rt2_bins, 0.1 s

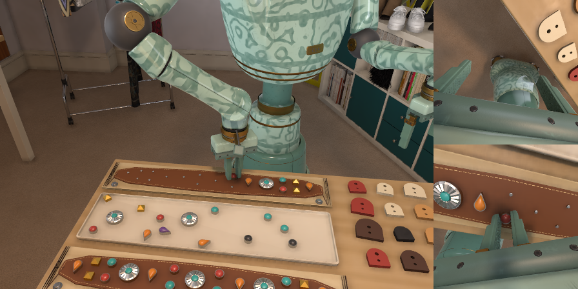R 222 -300 28, 1 0 -100, -19 -98 0, 17. L 408 171 102, 0 0 -100, 0 -100 0, 110. Base. Camera 845 -683 628, -73 39 -57, 48 88 -1

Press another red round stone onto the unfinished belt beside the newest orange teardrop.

0 128 128 128 128 128 128 180 128 128 128 128 128 128 0 128 128 128
